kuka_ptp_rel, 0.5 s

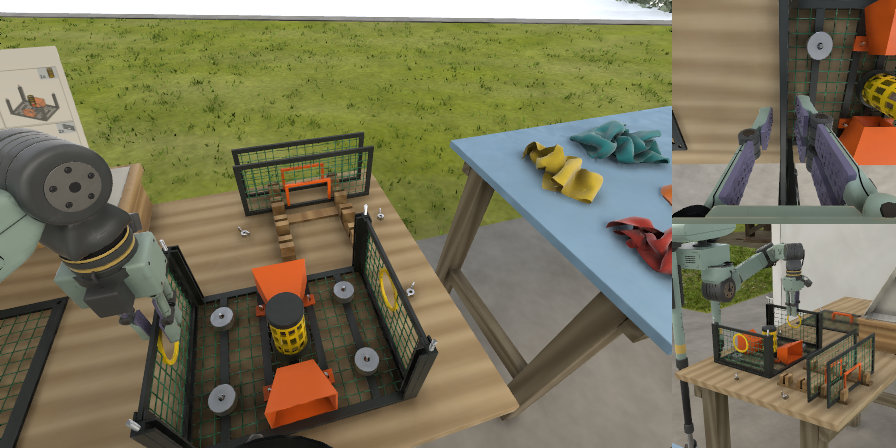R joints -87 103 67 132 65 98 -40, 532 98 147, 0 1 -100, -16 -99 -1, 24. Torso joints 617. Base. Head -24 44. Camera 231 -33 550, 66 -29 -69, -41 -91 0

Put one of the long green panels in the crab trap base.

PTP_REL {A1 0.42, A2 3.07, A3 -5.68, A4 -4.66, A5 -5.83, A6 3.65, A7 1.15}
